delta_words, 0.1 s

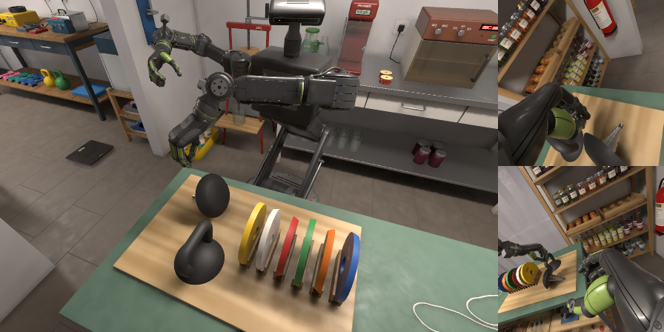R -288 349 875, 63 47 -61, -69 0 -72, 51, tips 15 14 125, 21 80 125, 4 81 125, -12 80 122, -27 81 109. L -174 442 519, -1 100 -7, 91 4 42, 0, tips 11 -45 122, 23 -49 125, 3 -53 127, -12 -51 121, -27 -53 109. Base. Camera 637, -1 67 74, 100 1 0

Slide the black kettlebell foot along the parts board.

R right 0 tipaway 0 close 9t500502500i500497500m500498500r500498500l500499500 L right 31 up 36 near 13 ccw 10 tipleft 1t501501501i499500500m501503498r500500500l500500500 B500500500
